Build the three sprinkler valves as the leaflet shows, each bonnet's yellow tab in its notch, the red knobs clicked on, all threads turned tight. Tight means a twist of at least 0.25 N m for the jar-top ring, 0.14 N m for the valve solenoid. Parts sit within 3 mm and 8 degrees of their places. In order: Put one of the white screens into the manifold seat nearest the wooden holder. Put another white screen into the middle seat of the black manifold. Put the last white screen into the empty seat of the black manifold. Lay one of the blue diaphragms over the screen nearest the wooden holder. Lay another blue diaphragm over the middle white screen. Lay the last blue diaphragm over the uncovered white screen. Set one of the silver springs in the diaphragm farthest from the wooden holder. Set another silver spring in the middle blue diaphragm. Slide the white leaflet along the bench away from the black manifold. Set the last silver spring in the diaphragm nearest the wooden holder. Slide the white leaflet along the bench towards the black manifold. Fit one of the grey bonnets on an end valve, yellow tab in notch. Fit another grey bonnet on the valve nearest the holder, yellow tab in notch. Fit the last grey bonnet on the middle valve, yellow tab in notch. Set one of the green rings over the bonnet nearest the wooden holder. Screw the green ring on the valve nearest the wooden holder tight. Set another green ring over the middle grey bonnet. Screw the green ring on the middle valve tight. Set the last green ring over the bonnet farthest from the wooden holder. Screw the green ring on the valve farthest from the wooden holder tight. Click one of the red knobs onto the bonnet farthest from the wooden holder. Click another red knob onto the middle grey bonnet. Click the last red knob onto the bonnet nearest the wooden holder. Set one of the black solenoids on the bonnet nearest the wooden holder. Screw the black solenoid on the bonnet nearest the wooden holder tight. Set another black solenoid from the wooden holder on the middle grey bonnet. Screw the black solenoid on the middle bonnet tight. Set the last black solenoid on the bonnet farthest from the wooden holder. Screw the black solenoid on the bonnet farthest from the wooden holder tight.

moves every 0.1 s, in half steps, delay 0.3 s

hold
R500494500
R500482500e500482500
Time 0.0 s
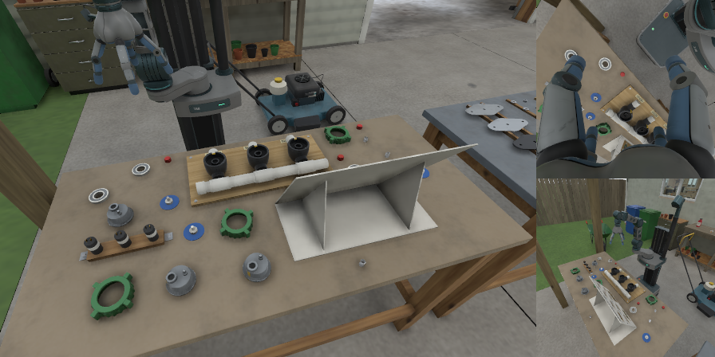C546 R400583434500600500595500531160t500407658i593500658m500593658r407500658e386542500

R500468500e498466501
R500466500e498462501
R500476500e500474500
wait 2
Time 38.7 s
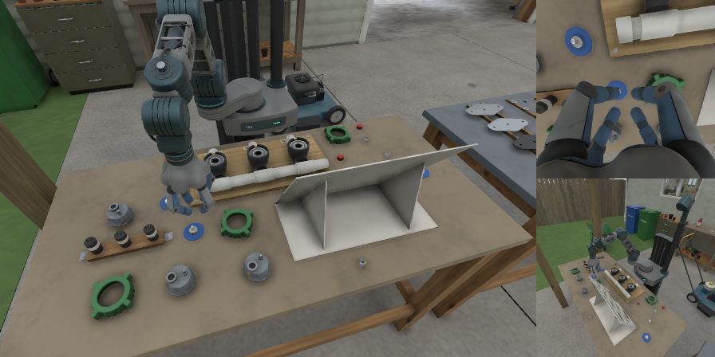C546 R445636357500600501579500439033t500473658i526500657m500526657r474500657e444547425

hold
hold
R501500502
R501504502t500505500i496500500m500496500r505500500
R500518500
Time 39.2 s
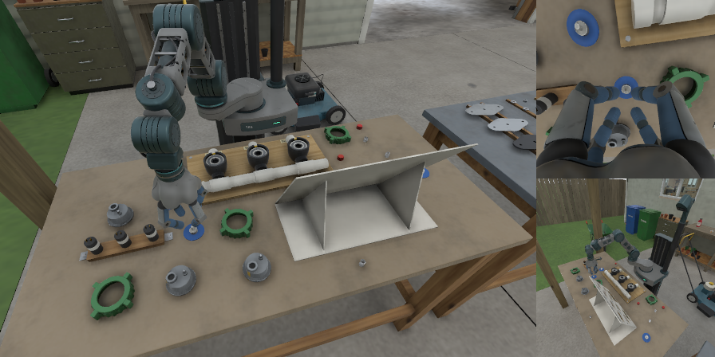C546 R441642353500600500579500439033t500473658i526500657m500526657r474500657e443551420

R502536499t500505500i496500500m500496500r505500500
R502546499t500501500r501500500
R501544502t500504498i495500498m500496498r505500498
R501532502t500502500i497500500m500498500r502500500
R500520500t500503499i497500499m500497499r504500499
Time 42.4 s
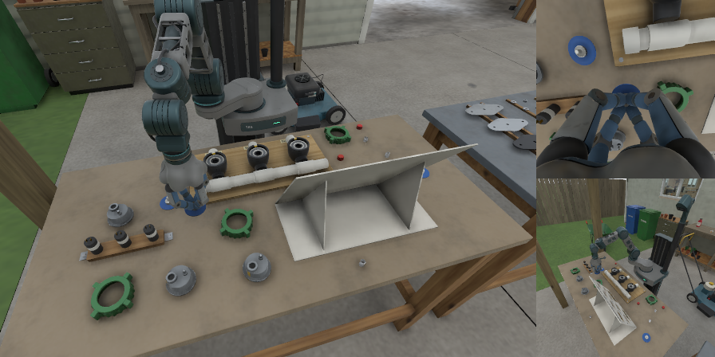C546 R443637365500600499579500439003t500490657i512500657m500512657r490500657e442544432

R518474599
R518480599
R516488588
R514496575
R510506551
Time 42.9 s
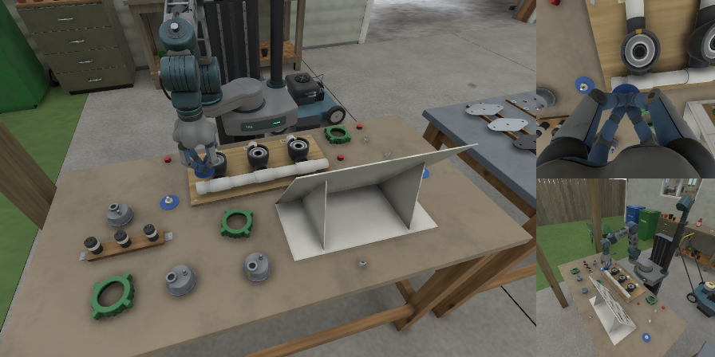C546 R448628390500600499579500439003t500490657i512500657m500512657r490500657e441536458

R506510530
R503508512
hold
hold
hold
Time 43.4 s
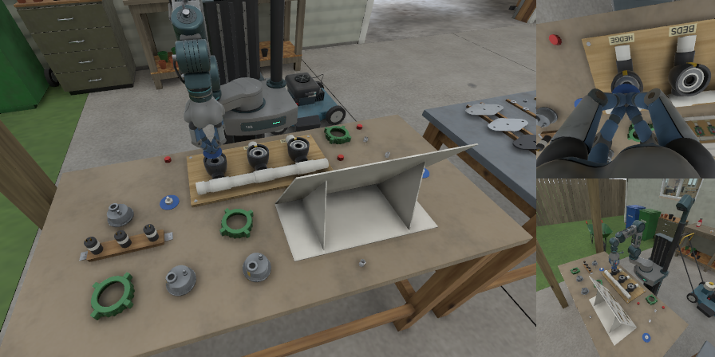C546 R451627408500600500579500439003t500490657i512500657m500512657r490500657e438535473

R500516500
R501532502
R501536502
R500530500
R500522500
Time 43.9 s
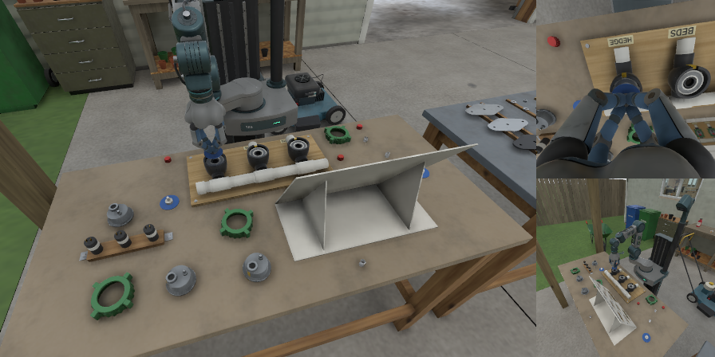C546 R451629408500600500579500439003t500490657i512500657m500512657r490500657e438535473

R500512500
R500506500
hold
R500500500
hold
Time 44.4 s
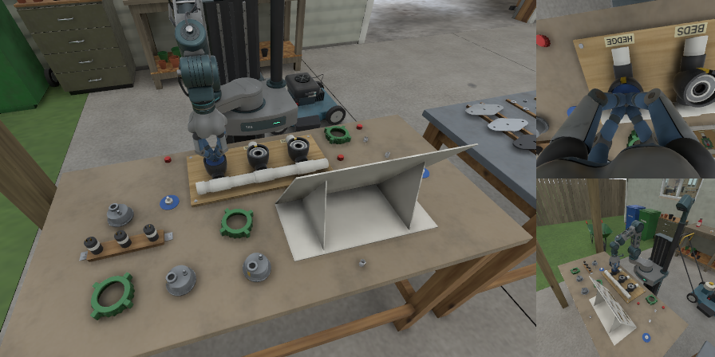C546 R451636408500600500579500439003t500490657i512500657m500512657r490500657e439535469

Rt500505498i490500495m500492496r509500495
Rt500502499i497500498m500497498r503500498
R500498500t500499500i501500500m500501500r499500500
R500496500t500497500i503500500m500503500r497500500
R500494500t500495500i505500500m500505500r495500500
R497486499t500484500i515500500m500515500r484500500
R491478494t500487500i512500500m500511500r486500500
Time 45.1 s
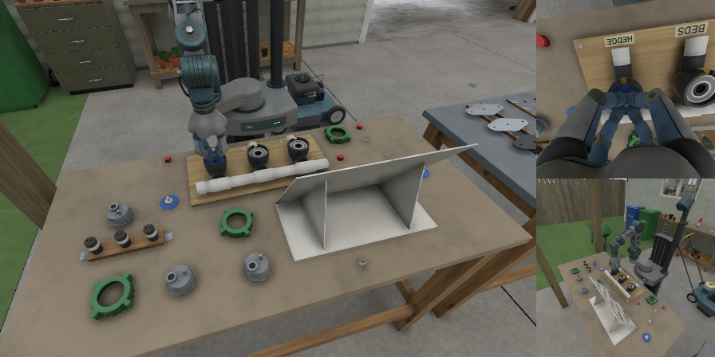C546 R451636408500600500579500439006t500488657i513500658m500513657r488500658e439535469

R471480474r491500500
R446488452
R428500435
R417510430e483510435
R416520429
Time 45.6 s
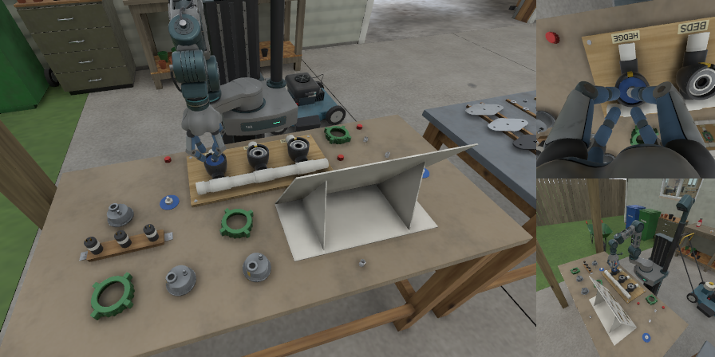C546 R447632405500600500579500439033t500474657i526500658m500526657r474500658e438535470

R417526430
R429528437
R441528448
R461526466
R481524482
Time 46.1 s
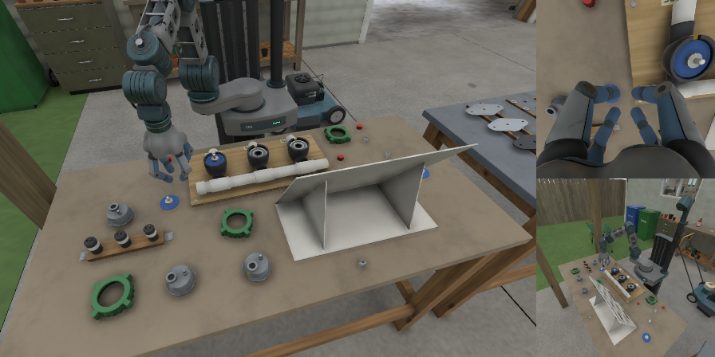C546 R425636386501600501579500439033t500474657i527500658m500526657r474500658e434538451

R493514493
hold
hold
hold
R502518499t500504500i495500500m500496500r505500500
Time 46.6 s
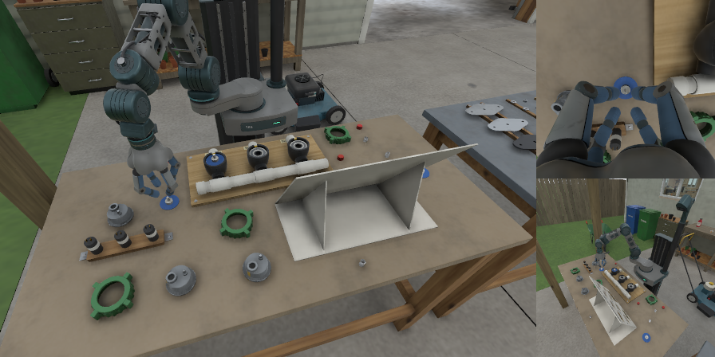C546 R418642380500600501579500439033t500473657i527500658m500526657r474500658e431543442

R500536500
R500546500t500504500i495500500r505500500
R500544500t500504500i496500500m500496500r503500500
R500532500t500502499i495500498m500496499r505500498
R500520500t500502500i498500500m500498500r501500500
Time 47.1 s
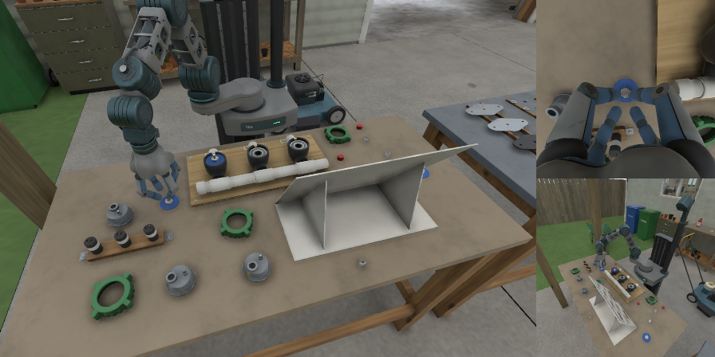C546 R418647379500600500579500439027t500477657i523500658m500523657r478500658e430544440

Rt500502499i496500498m500497499r505500498
Rt500501501i501500501m500500501r499500501
Rt500501500i497500499m500497499r504500499
Rt500498501i502500501m500502501r498500501
Rt500504501i497500501m500496501r504500501
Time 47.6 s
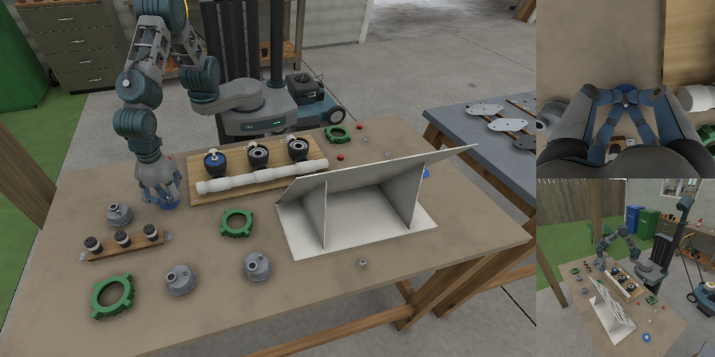C546 R418653380500600500579500439019t500481657i518500656m500519657r482500657e430546437

Rt500504500i497500501m500497501r503500501
Rt500506500i496500500m500496500r505500500
Rt500506500i495500500m500495500r506500500
Rt500505500i495500500m500495500r505500500
Rt500506500i495500500m500495500r505500500
Rt500506499i500500499m500499499r501500499
Rt500504498i495500497m500495497r506500497
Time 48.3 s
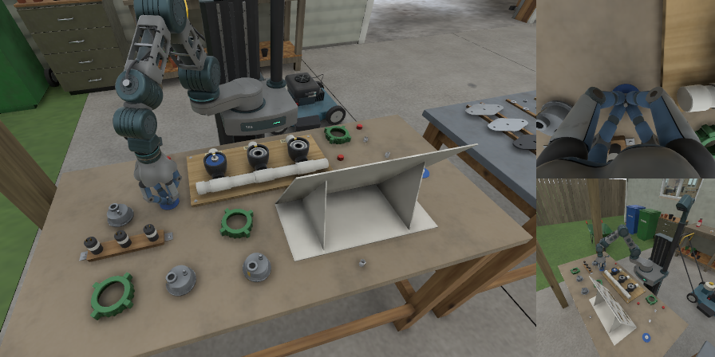C546 R418653380500600500579500439009t500486658i514500657m500515658r487500658e430546437

Rt500506496i490500494m500490494r511500494
Rt500507495i486500493m500485492r514500492
hold
hold
R500486500m500487493
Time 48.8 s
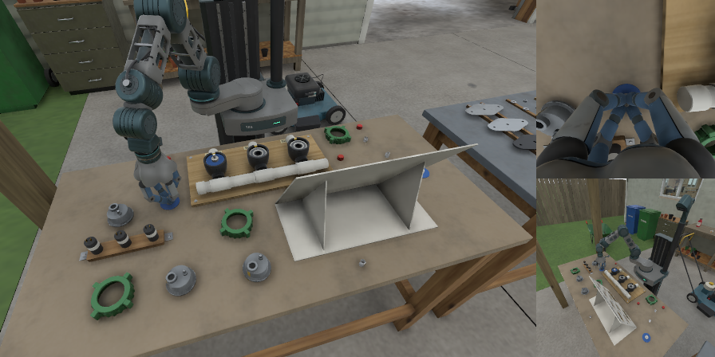C546 R418653380500600500579500439004t500490658i512500657m500513658r490500658e430546437

R502468499
R507444503
R514428507
R535422520
R557426532
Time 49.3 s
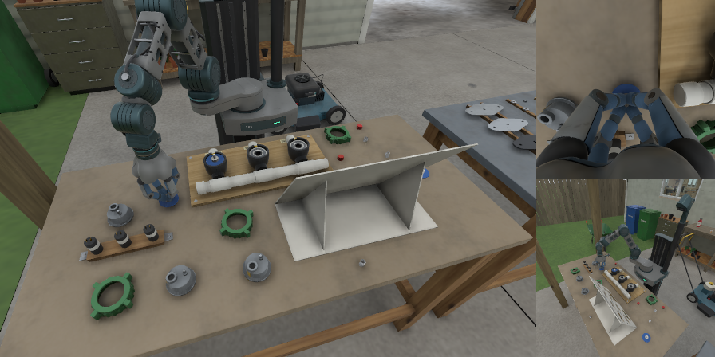C546 R418648380500600500579500439003t500490657i512500657m500512657r490500657e430545438

R573438540
R582452546e519482562
R588464549i487501493r512501493
R592474551
R597482551i487501493r512501493
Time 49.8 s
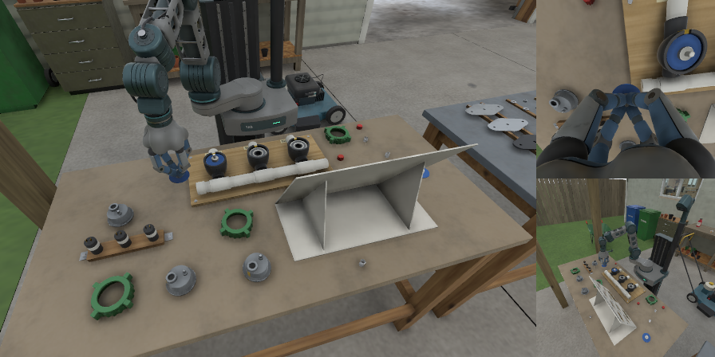C546 R431630387499600499579500439003t500490657i512500657m500512657r490500657e436538452

R595488552i487501493r512501493
R593492553i487501493r512501493
R595496552i487501493r512501493
R596502554i487502493r512502493
R593508553i487502493r512502493
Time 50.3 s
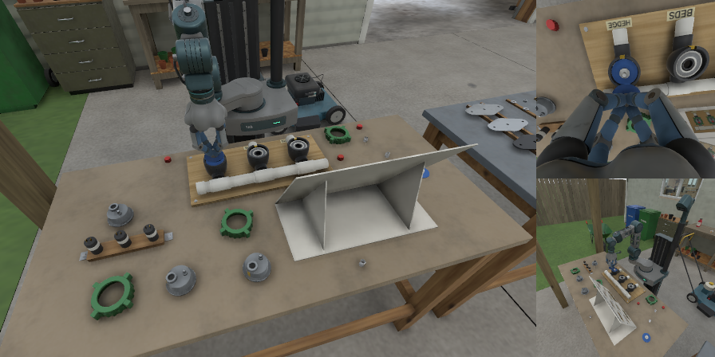C546 R456624401499600499579500439003t500490657i512500657m500512657r490500657e440535467

R584512547i487502493r512502493
R572514539i487502493r512502493
R548516525i487502493m501487493r512502493
R527516515i487502493m501487493r512502493
R510512508i487502493m501487493r512502494
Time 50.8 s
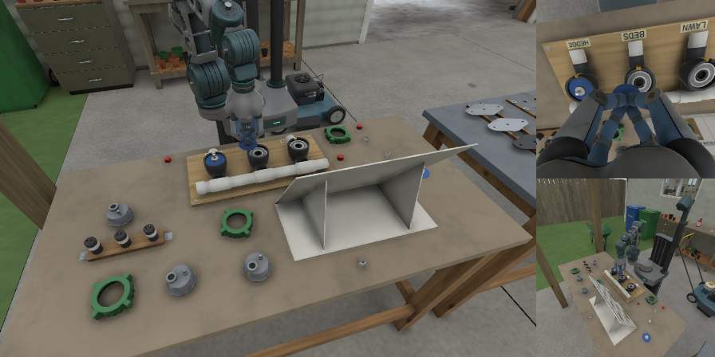C546 R479625414499600500579500439003t500490657i512500657m500512657r490500657e440536470

R504504502i487502493m501487493r512502494
Ri487502493m501487493r512502494
Ri487502493m501486493r512502494
R500502500i487502493r512502493
R500516500i487502493m501486493r512502493
R498532501t500506497i487502493m501486493r512502493
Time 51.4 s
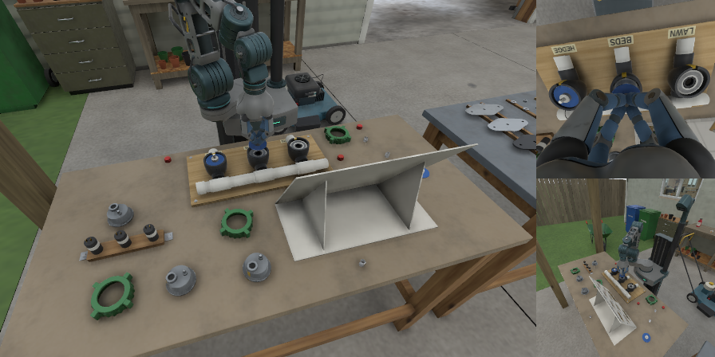C546 R485628417500600500579500439003t500490657i512500657m500512657r490500657e441536468

R499536503i487502493m501486493r512502494
R501530502i487502493m501486493r512502494
R501520502i487502493r512502494
R500512500i487502493m501486492r512502493
R500506500i487502493m501486492r512502493
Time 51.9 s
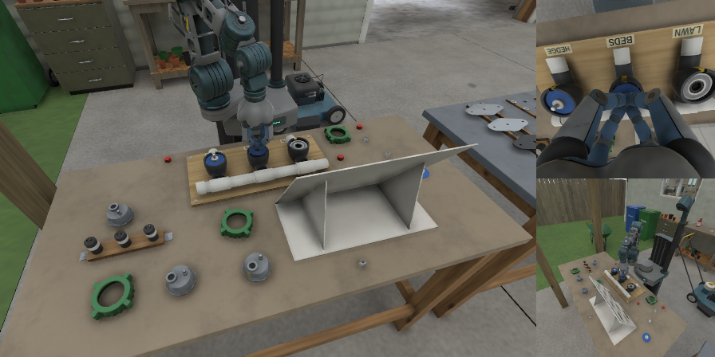C546 R485634417500600500579500439003t500490657i512500657m500512658r490500657e443535466

Ri487502493m501486492r512502493
Ri487502493m501486492r512502493
Ri487502493m501486492r512502493
Rt500504497i490502495m501490494r509502495
Rt500502499i497501498m500496498r503501498
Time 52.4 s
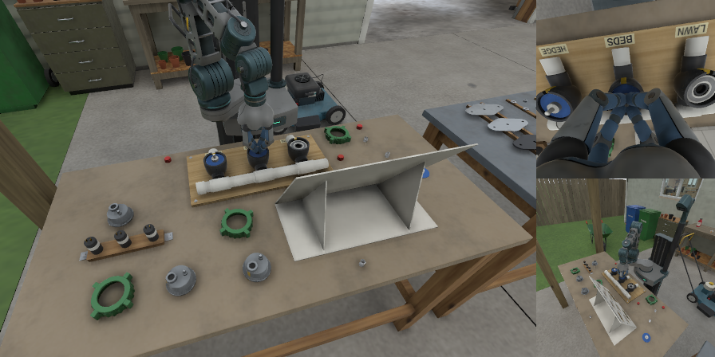C546 R485636417500600500579500439003t500490657i512500657m500512657r490500657e444535465

R500498500t500499500i501500500m500501500r499500500
R500496500t500497500i503500500m500503500r497500500
R500494500t500495500i505500500m500505500r495500500
R503488501t500484500i516500500m500515500r483500500
R512482499t500486500i512500500m500512500r486500500
R539482498t500491500m500508500
R569486495i502500500r497500500
R592492494
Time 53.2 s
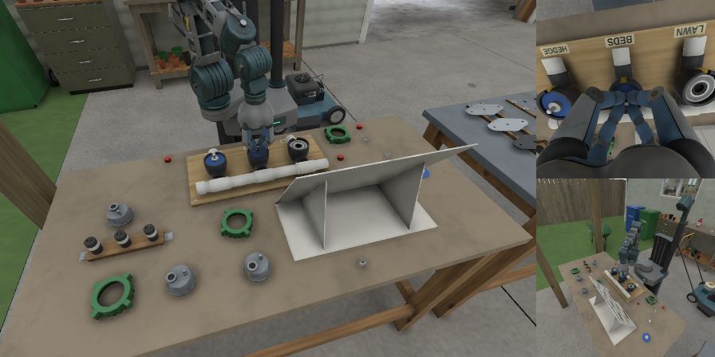C546 R485635417500600500579500439017t500483657i519500658m500519658r483500658e443535465

R604496493
R606500494
R606502494e570506453
R606502494
R605502495
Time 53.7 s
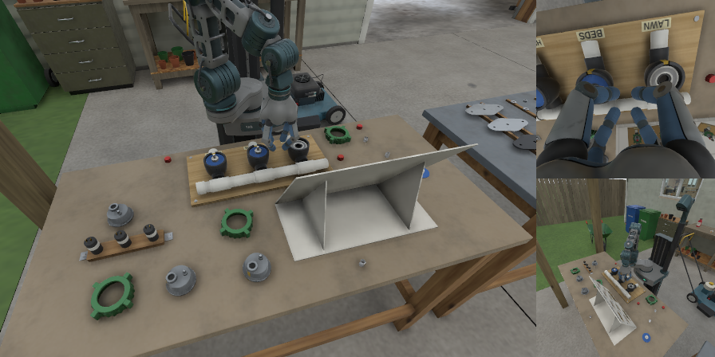C546 R504631416499600500579501439034t500474657i526500658m500527658r473500658e454535457

R608504493
R606506494
R604504493
R606504494
R606506494
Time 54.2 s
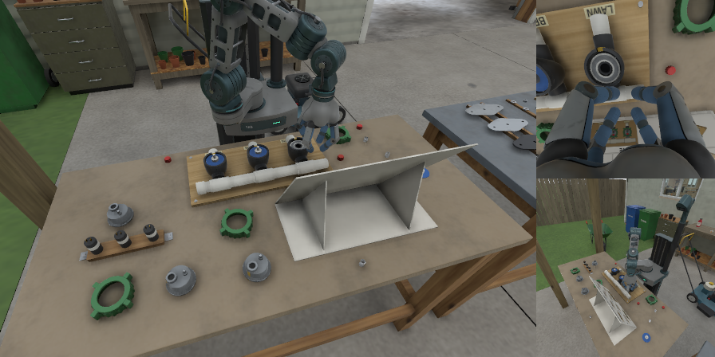C546 R533632414499600501579501439034t500474657i526500658m500527658r473500658e476538446

R606508494
R606508494
R606508494
R605508495
R605508492
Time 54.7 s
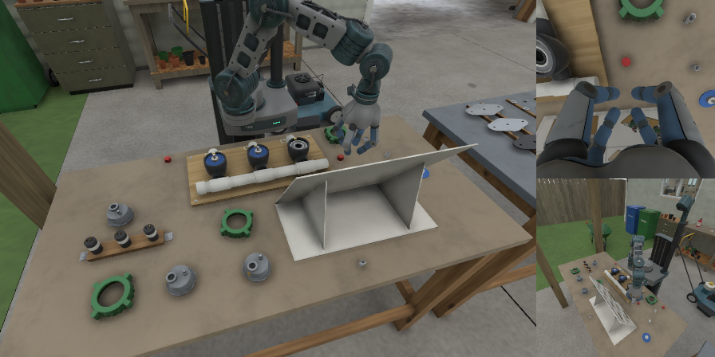C546 R562634413499600501579501439034t500474657i526500658m500527658r473500658e500544439

R605510492e588552492
R606512494
R606514494
R604514493
R592516494
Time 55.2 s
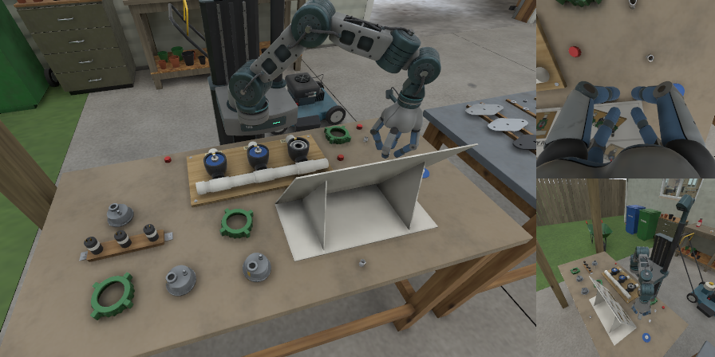C546 R591636411499600501579501439034t500474657i526500658m500527658r473500658e525555436

R576516495
R553514496
R532512498
R515506497
hold
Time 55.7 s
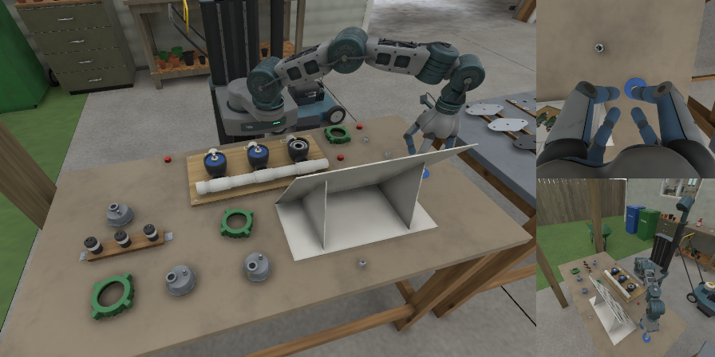C546 R616640409499600501579501439034t500474657i526500658m500527658r473500658e550572437

hold
hold
R500518500t500505500i495500500m500494500r505500500
R500538500
R500548500t500505500i495500500m500494500r506500500
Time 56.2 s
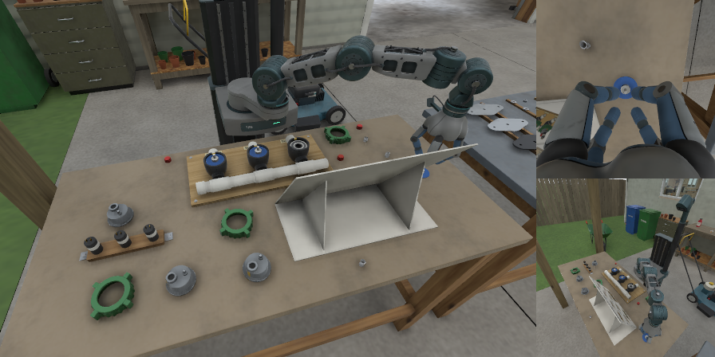C546 R621642409500600500579500439034t500474657i526500658m500527658r473500658e554576437

R499544498t500502500i497500499m500496499r504500499
R500532500t500505498i492500497m500492497r508500497
R500520500t500502500i497500499m500497499r503500499
Rt500504498i494500497m500494497r506500497
Rt500499500i501500500m500500501r500500501
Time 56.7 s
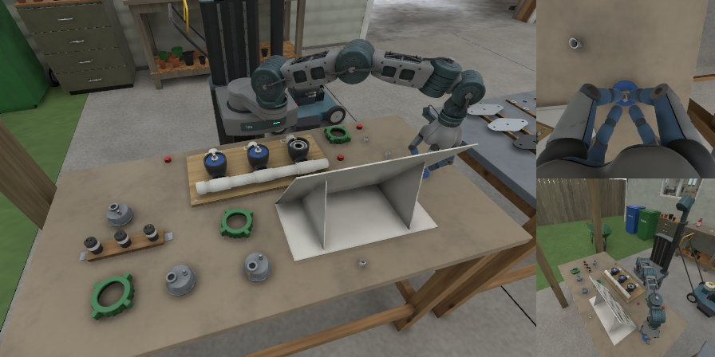C546 R621651409500600500579500439022t500479657i521500657m500520658r479500658e555579437

Rt500499501i502500502m500503502r497500502
R500500500r496500502
Rt500503501i499500502m500497501r503500501
Rt500504500i496500500
Rt500505500i495500500m500494500r505500500
Rt500505500i495500500m500494500r505500500
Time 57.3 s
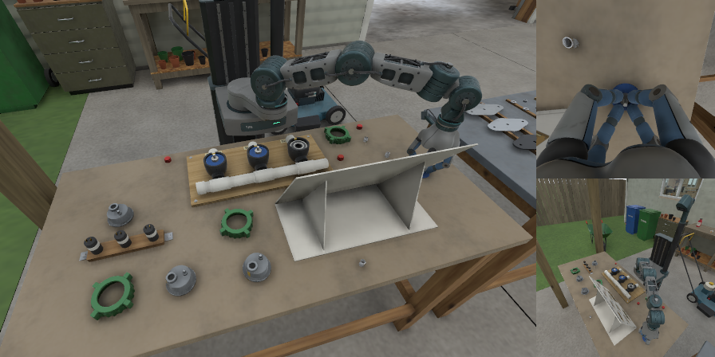C546 R621653409500600500579500439018t500481657i519500657m500518657r482500657e555579437

Rt500505500i495500500m500494500r505500500
Rt500505500i495500500m500494500r505500500
Rt500500499i494500500m500498499r501500500
Rt500504498i496500498m500494497r505500498
Rt500507496i492500495m500489494r510500495
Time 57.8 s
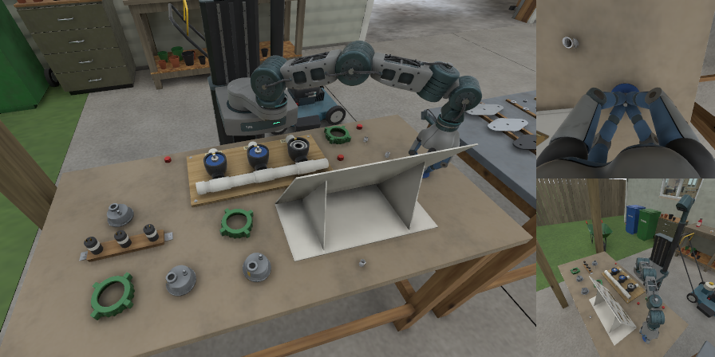C546 R621653409500600500579500439006t500487658i513500658m500512658r487500658e555579437

Rt500510495i488500492m500485492r514500492
Rt500508496i489500494m500487493r512500493
Ri490500494m500488493
hold
Ri489500494
hold
R498498501t500508496m500487493
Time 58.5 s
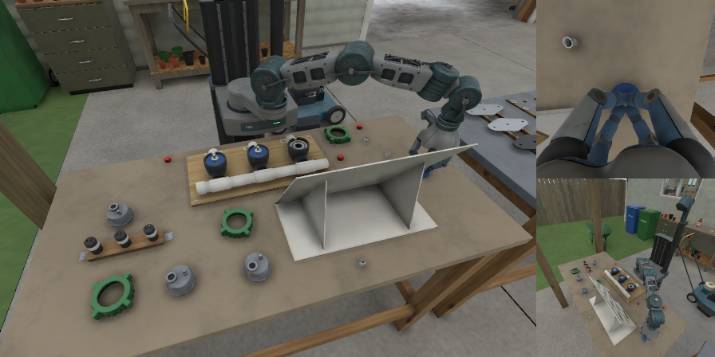C546 R621653409500600500579500439003t500488658i511500657m500510658r489500658e555579437

R494488502r512500493
R487474502i488500494
R460466505t500509496r513500493e458460495
R435464510
R410464512
R399466517
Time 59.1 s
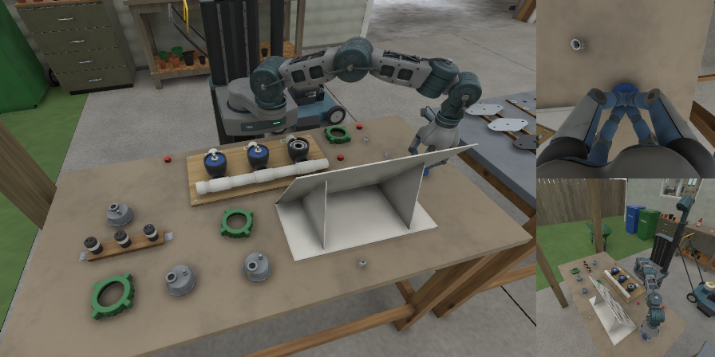C546 R619650409500600500579500439003t500488658i511500657m500510658r489500658e553577437

R394468521
R392468519
R392470519
R392472519
R391474517
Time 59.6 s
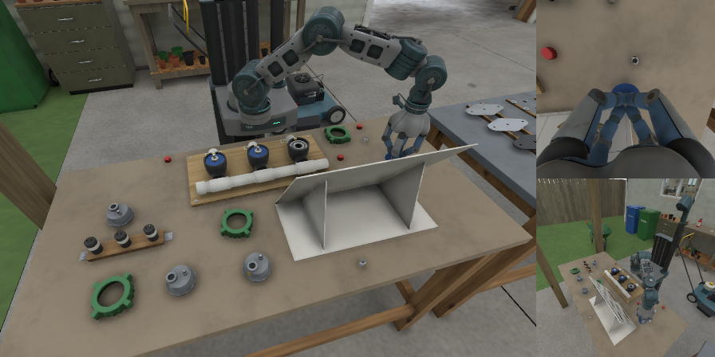C546 R593641414501600499579499439003t500488658i511500658m500510658r489500658e530558437

R391474517
R391474517
R392476519
R392478519
R391478517
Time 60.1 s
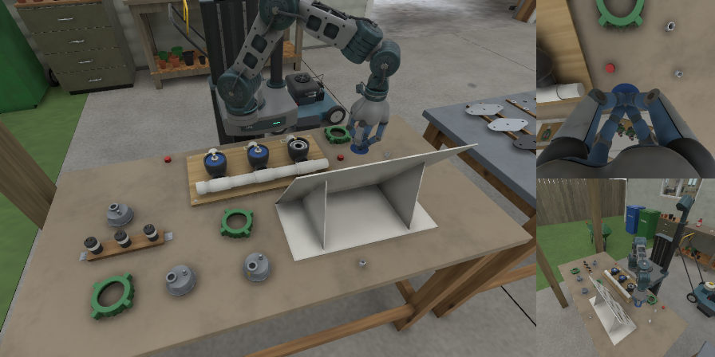C546 R565634418501600500579499439003t500488658i511500658m500510658r489500658e503544441

R391480517
R394484518
R403488517
R418492514
R443500509
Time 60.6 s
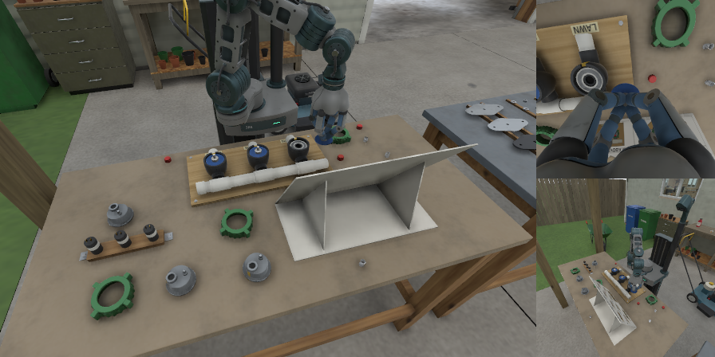C546 R536628423501600500579499439003t500488658i511500658m500510658r489500658e476537448

R466506506
R485506503
hold
R499500498
hold
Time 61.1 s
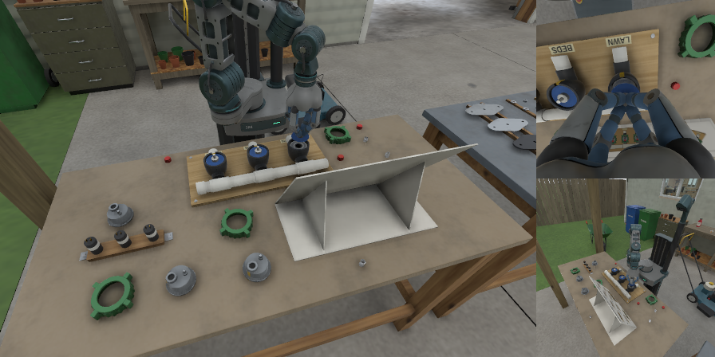C546 R519628426500600500579500439003t500488658i511500658m500510658r489500658e459535454

R500502500
R500516500
R500532500i488499493r513499493
R500536500
R500530500
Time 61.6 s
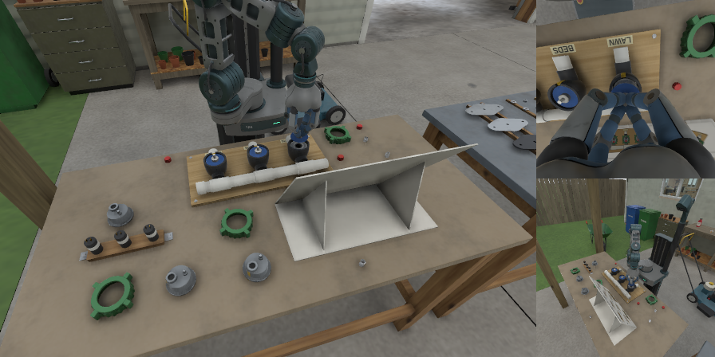C546 R519628426500600500579500439003t500488658i511500658m500510658r489500658e459535454

R500520500
R500512500
R500506500
hold
hold
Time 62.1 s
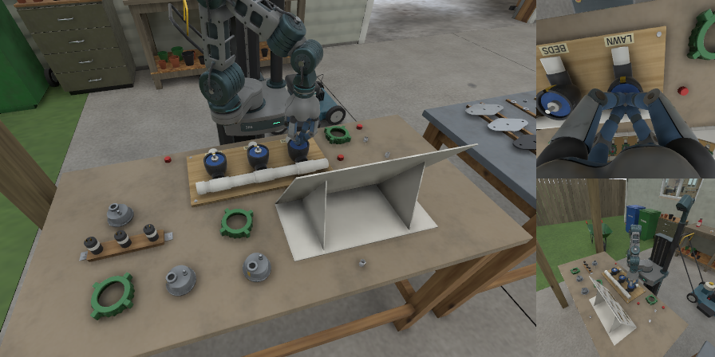C546 R519636426500600500579500439003t500488658i511500657m500510658r489500658e462535453

Rt500504498i494500497m500493497r506500497
R500498500t500499500i501500500m500499500r501500500
Rt500498500i502500500m500502500r498500500
R500496500t500496500i504500500m500504500r496500500
R501488502t500490499i510500499m500512499r490500499
R507480503t500486499i513500499m500516498r486500499
R532480512t500490500i510500500m500512499
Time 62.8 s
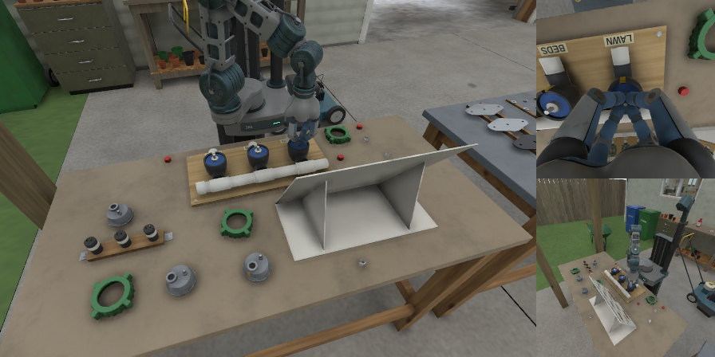C546 R519636426500600500579500439007t500486658i513500658m500512659r487500658e462535453

R560486522m500506500r494500500
R582496529
R590502534
R591506535t500501500i501500500
R591508535
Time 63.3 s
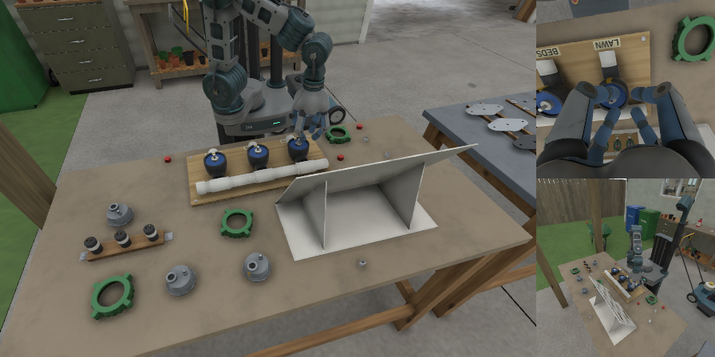C546 R528632429500600500579500439034t500473658i525500657m500526657r474500657e465535452

R591510535e573518494
R593512534
R590516534
R593518534
R591520535
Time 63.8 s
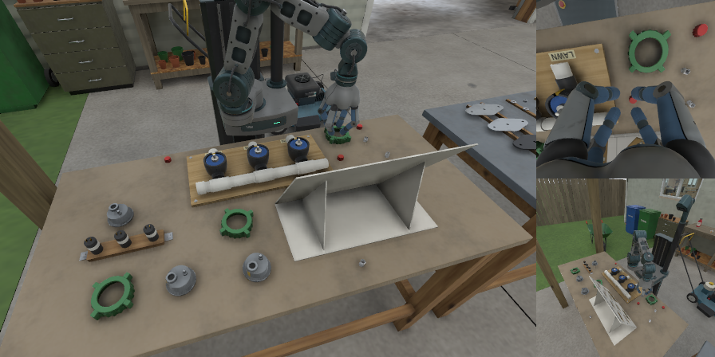C546 R553634439499600500579501439034t500474658i526500657m500527658r474500657e486538449

R587520536
R578522530
R564522524
R542520515
R523518509
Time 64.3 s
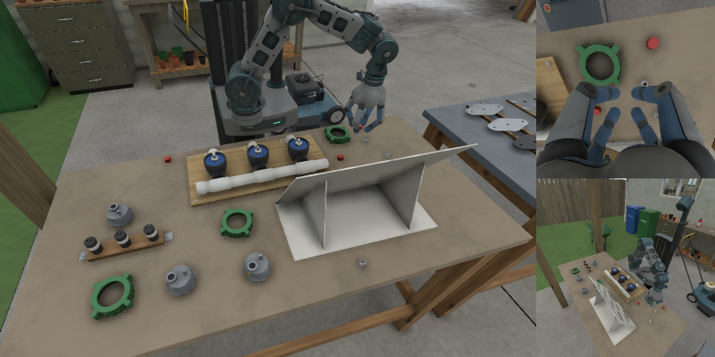C546 R577639448499600500579501439034t500474658i526500657m500527658r474500657e509545451

R509510503
hold
R500500500
hold
R500502500t500501500m500499500
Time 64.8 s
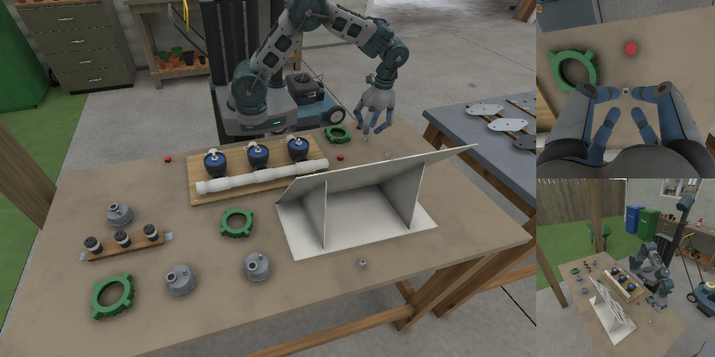C546 R585643451500600500579500439034t500474658i526500657m500527658r474500657e520549452

R500518500t500504499i495500498m500494498r505500498
R499536498t500502500i497500500m500497500r503500500
R499544498t500503499i496500499m500496499r504500499
R498544501t500500501i500500501m500500501r500500501
R498532501
R500520500
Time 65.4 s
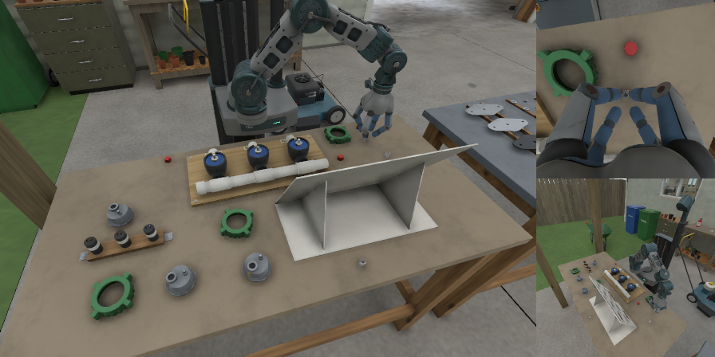C546 R585649451500600500579500439028t500477657i524500657m500523657r477500657e521550452

hold
R500502500t500500499
hold
hold
Rt500505500i495500500m500494500r505500500
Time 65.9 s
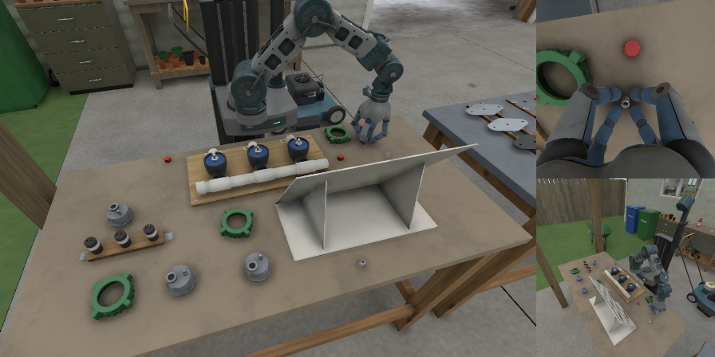C546 R586655451500600500579500439028t500477658i524500657m500523658r476500658e524552452

Rt500504500
Rt500504500i495500500m500494500r505500500
Rt500505500i495500500m500494500r505500500
Ri495500500m500494500r505500500
Rt500505500i495500500m500494500r505500500
Ri495500500r505500500
Rt500501499i498500499m500496498r502500499
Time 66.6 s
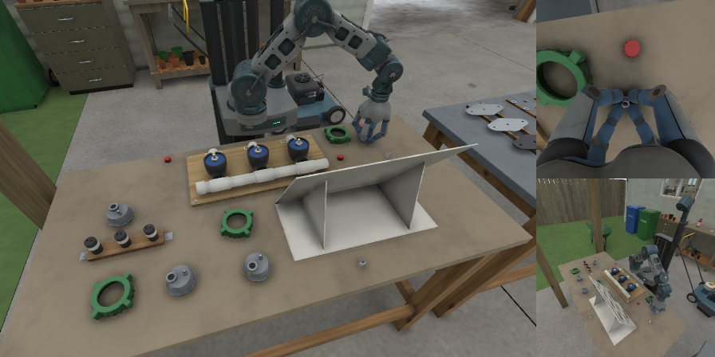C546 R585655451500600500579500439016t500482657i518500658m500517658r482500658e524552452

Rt500504497i493500496m500492495r507500496
Rt500506496i490500494m500489493r510500494
Ri491500495m500490495
hold
Rr508500496
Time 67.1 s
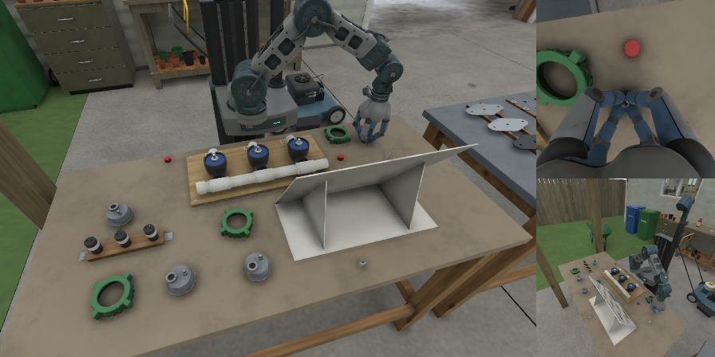C546 R585655451500600500579500439009t500485657i515500658m500513658r486500658e524552452

hold
hold
R500486500
R496470498
R477456491
R456450484
